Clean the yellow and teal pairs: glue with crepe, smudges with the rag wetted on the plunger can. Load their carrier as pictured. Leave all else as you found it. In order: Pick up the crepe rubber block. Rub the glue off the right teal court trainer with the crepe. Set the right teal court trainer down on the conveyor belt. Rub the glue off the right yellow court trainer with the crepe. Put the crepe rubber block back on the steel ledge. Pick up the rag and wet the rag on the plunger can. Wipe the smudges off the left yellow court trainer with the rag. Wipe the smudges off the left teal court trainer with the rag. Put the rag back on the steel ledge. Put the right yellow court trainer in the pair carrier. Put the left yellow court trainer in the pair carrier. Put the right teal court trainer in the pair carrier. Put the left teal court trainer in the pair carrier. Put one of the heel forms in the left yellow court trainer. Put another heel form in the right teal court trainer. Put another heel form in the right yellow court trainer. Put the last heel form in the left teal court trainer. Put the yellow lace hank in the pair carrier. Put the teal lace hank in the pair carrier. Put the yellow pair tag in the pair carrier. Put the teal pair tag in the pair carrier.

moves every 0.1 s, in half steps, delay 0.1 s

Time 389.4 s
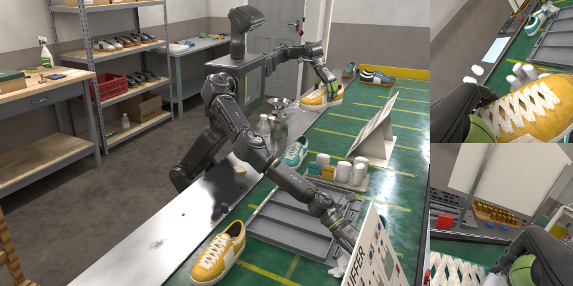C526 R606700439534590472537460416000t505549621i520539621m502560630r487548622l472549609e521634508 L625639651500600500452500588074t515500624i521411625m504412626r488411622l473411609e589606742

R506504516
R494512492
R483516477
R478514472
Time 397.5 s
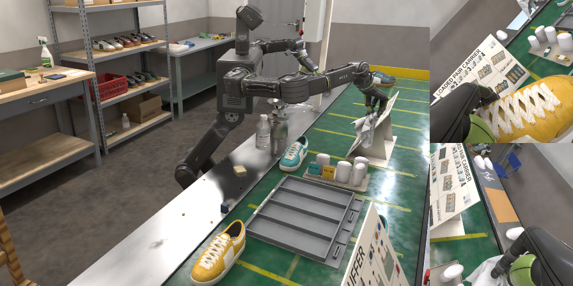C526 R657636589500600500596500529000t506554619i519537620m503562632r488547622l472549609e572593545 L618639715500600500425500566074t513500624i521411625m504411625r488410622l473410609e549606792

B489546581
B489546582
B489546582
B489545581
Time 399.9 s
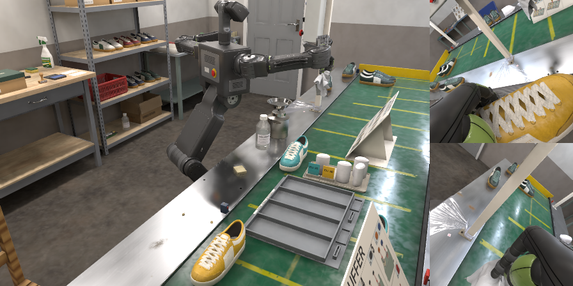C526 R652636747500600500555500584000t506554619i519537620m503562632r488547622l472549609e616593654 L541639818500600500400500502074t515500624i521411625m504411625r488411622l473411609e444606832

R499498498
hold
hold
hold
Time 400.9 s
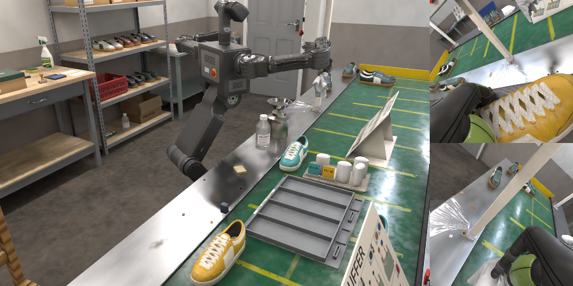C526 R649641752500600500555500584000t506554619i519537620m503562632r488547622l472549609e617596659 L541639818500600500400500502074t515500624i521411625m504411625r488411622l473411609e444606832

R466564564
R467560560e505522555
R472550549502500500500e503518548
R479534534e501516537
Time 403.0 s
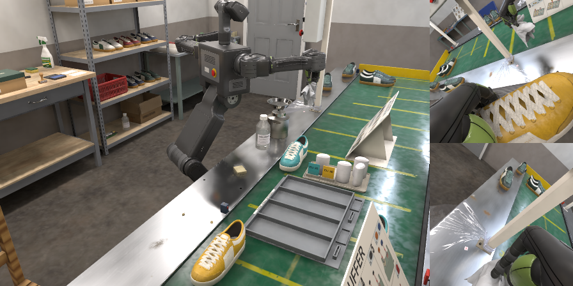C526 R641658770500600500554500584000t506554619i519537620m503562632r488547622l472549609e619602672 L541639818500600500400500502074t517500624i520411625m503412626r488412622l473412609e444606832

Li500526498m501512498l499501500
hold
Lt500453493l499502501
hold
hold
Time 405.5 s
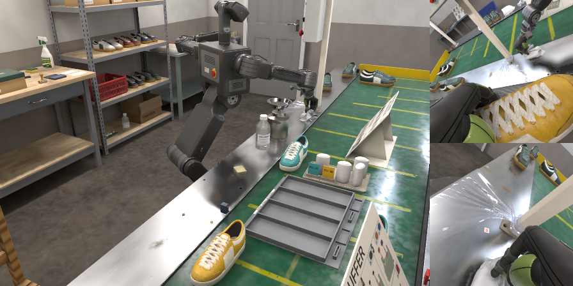C526 R644706776500600500555500584000t509556619i519538620m503562631r488547622l472549609e614628687 L541639818500600500400500502074t514500624i521411625m504411626r488411622l473411609e444606832

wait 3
Rt507506498m501481491r500501500 L502478492500490500500
R499496498t505489505i501513505m500495496r498513504l495512503 L505456487500482500500
Rt503458509i502545509m500523499r497534505l495536501 L509438481500474500500
Rt500439506i502565504m502536497r499552501l500549494 L510428478500468500500t501453493l500502501
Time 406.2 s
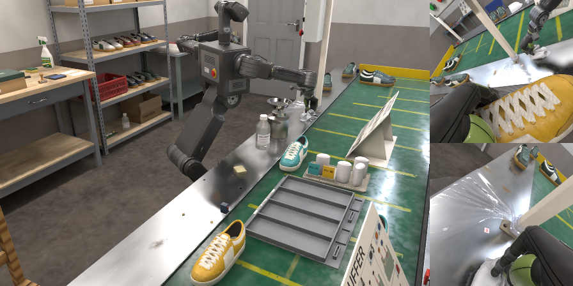C526 R644706776500600500555500584000t508552620i520543623m502566630r486561626l467564613e614628686 L542632816500600500400500490074t514500624i521411625m504411626r488411622l473411609e449605835

R500496498t507434502i501564501m502540495r501545496l502537491 L510422476502464500500
R500494498t509450491i500540491m501524495r503525495l504519492 L510422476502464500500
Rt508471491i500512496r502510497l502508496 L510424478500464500500
Rt502494498i500501500m500503499 L510428478500464500500
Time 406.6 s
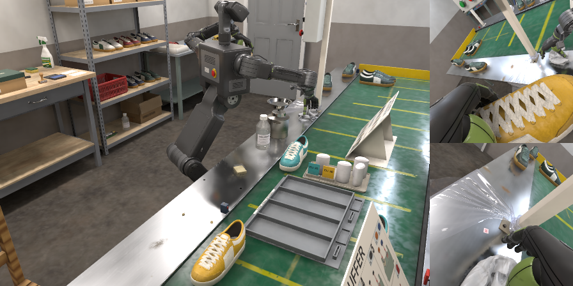C526 R645705776500600500555500584096t517479620i521608623m504605625r487605622l471602603e614628686 L545616812500600501407500464074t514500624i521411625m504411626r488411622l473411609e464600841

R497496497t499507503l501502499 L510434476500464500500e582448511
R499492498t498510504 L510442476502464500500
R499478496 L510450476502464500500
R499464496 L510458476500464500500e560442490
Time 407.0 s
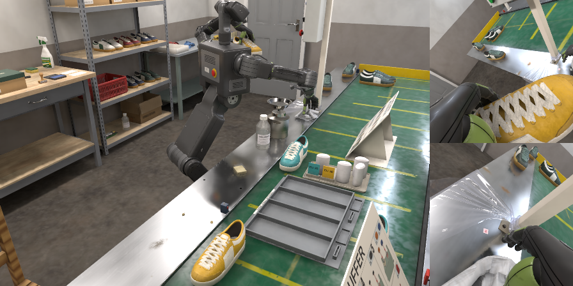C526 R645703776500600500555500584096t516487623i521606624m504606625r488607622l472604602e614627686 L547604808499600501420500440074t514500624i521411625m504412626r488411622l473411609e481589843

R499454498 L510468476500464500500e543438484
R497452497e507470496 L510476476500464500500e536438480
R496452499 L510484476500464500500e530438476
R499454498 L510492476500466500500e523438473
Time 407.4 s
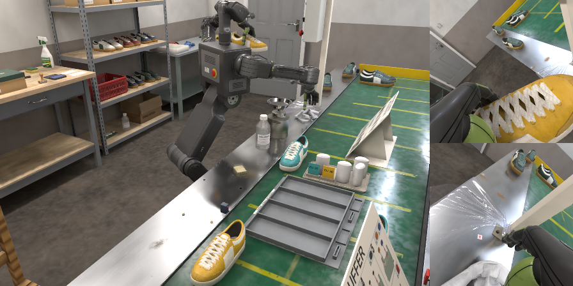C526 R644694776500600500555500584096t516487623i521606624m504606625r488607622l472604602e616621684 L550599803499600501439500421074t514500624i521411625m504412626r488411622l473411609e489575839

R499456496 L510502476502466500500e524442471
R496456493 L510508476500464500500t502453493e526446469
R472468481 L510510476500464500500e528450468
R449478465 L510512476500464500500e529452464
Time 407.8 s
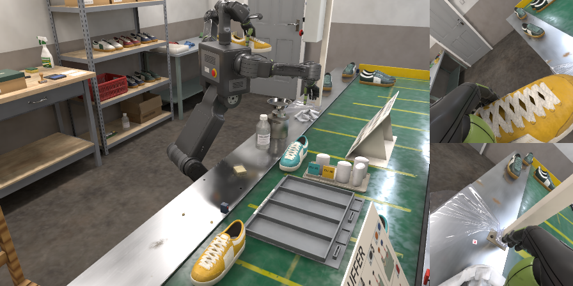C526 R642686774500600500555500583096t516487623i521606624m504606625r488607622l472604602e617616680 L552601799498600501462500408074t515500624i521411625m504412626r488411622l473411609e495563832

R433484453 L508514475500464500500e528454461
R428484450 L508512477500466500500e526456461
R439486456 L507508481500474500500e521466466
R454490468 L503506486500482500500e516478475
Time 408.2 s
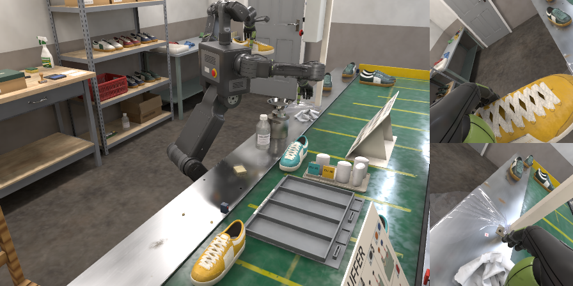C526 R629683765501600501555499583096t516487623i521606624m504606625r488607622l472604602e618614669 L554605794498600501485500401074t515500624i521411625m504412626r488411622l473411609e500554824

R475494484 L501502494500490500500e510488486
hold
hold
hold
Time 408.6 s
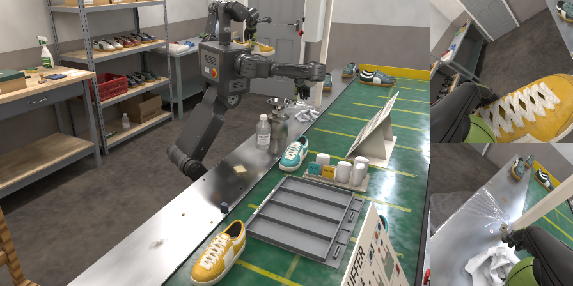C526 R626682763500600501555499583096t516487623i521606624m504606625r488607622l472604602e618614668 L555605794497600500490500401074t515500624i521411625m504412626r488411622l473411609e501553822

L497496497
R497498497 B500499497
B500498492
B501497486
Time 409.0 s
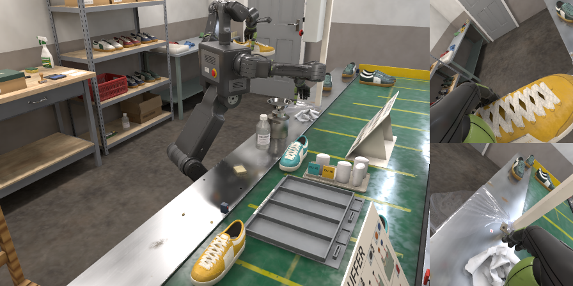C526 R626682761500600500556500583096t516487623i521606624m504606625r488607622l472604602e618614666 L555605793497600500488500401074t515500624i521411625m504412626r488411622l473411609e502553822

B501495480
B502493475
B502492469
B502491464
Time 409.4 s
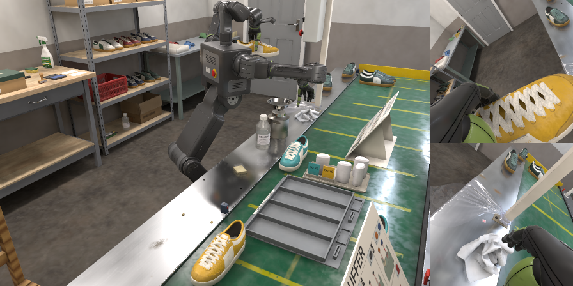C526 R631682750500600500562500579096t516487623i521606624m504606625r488607622l472604602e616614656 L563605787497600501481500402074t515500624i521411625m504412626r488411622l473411609e512553820

B502489458
B502488453
B502487448
B502486444
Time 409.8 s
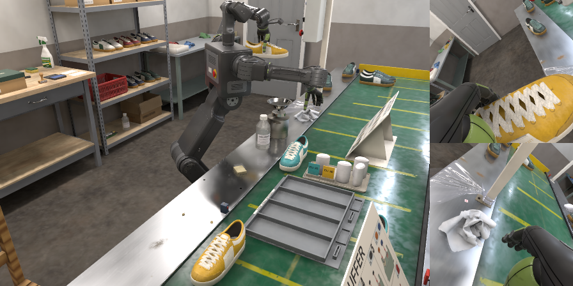C526 R639682728500600500572500569096t516487623i521606624m504606625r488607622l472604602e610614637 L576605774498600501468500405074t515500624i521411625m504412626r488411622l473411609e529553814

B503484440
B503483436
B503483432
B503482428
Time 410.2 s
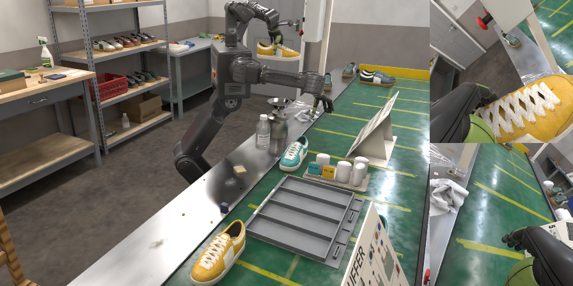C526 R643682697500600500584500554096t516487623i521606624m504606625r488607622l472604602e598614612 L591606754498600501450500413074t515500624i521411625m504412626r488411622l473411609e553553802

L496496499500500498500 B503481425
B503480422
L497496497 B503479419
B503479417
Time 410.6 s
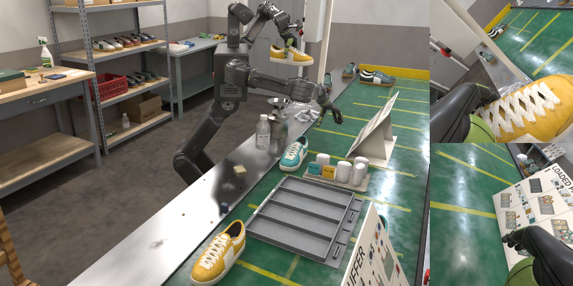C526 R641682658500600500594500533096t516487623i521606624m504606625r488607622l472604602e577614586 L603606726499600502432500427074t515500624i521411625m504412626r488411622l473411609e577553781

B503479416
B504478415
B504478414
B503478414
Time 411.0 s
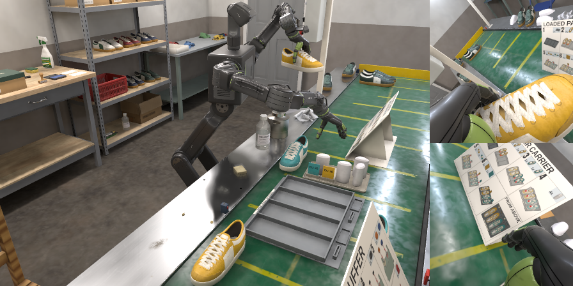C526 R628682617500600500600500508096t516487623i521606624m504606625r488607622l472604602e549614564 L608606692499600502415500447074t515500624i521411625m504412626r488411622l473411609e597553752

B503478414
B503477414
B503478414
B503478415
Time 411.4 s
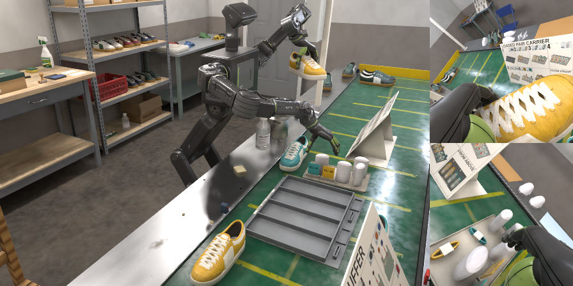C526 R605682581500600500598500483096t516487623i521606624m504606625r488607622l472604602e514614550 L605605658500600502404501470074t515500624i521411625m504412626r488411622l473411609e609553719

B504479417
B504479419
B503480421
B503481424
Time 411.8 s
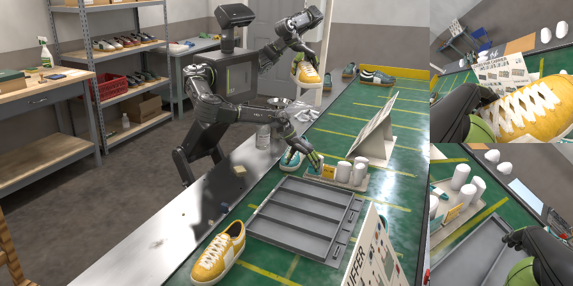C526 R575682553500600500591500459096t516487623i521606624m504606625r488607622l472604602e479614545 L594606628500600502400500495074t515500624i521411625m504412626r488411622l473411609e613553686

B503481426
B503482430
B503483433
B502484437
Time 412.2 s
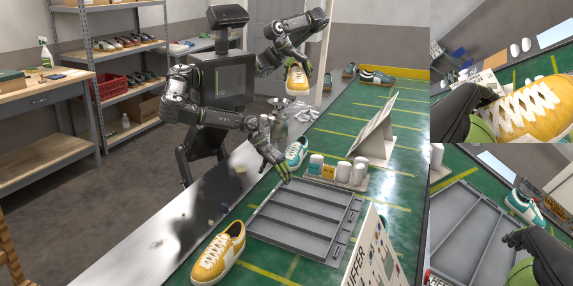C526 R544682535501600500580499441096t516487623i521606624m504606625r488607622l472604602e449614547 L578605604501600502401501516074t515500624i521411625m504412626r488411622l473411609e610553657

B502485442
B503486446
B503488451
B502489456
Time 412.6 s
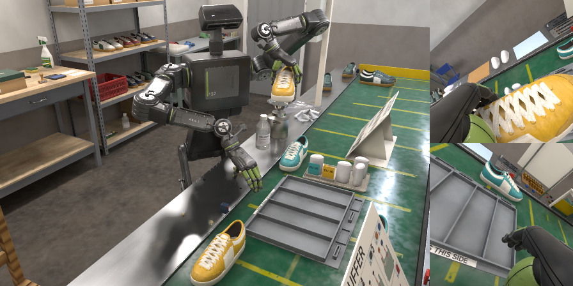C526 R517682526501600500570499428096t516487623i521606624m504606625r488607622l472604602e426614554 L563605589501600502405501532074t515500624i521411625m504412626r488411622l473411609e603553635

B502490461
B502491466
B501493471
B501494477
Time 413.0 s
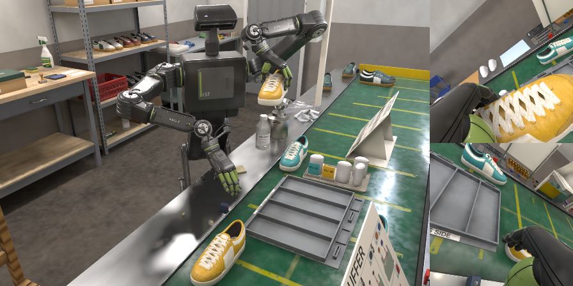C526 R500682523501600500562500421096t516487623i521606624m504606625r488607622l472604602e412614560 L552605580502600502409501542074t515500624i521411625m504412626r488411622l473411609e597553623

B501496483
B501497489
hold
hold
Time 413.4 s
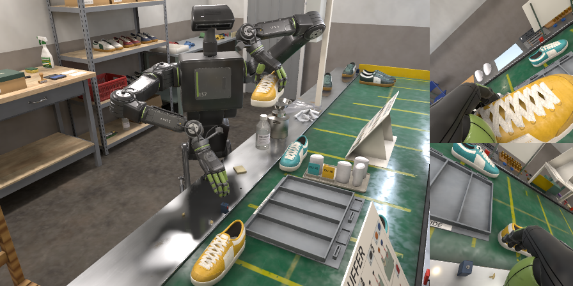C526 R494682522500600500559499419096t516487623i521606624m504606625r488607622l472604602e408614562 L548605578502600502411501545074t515500624i521411625m504412626r488411622l473411609e594553618

hold
hold
hold
hold
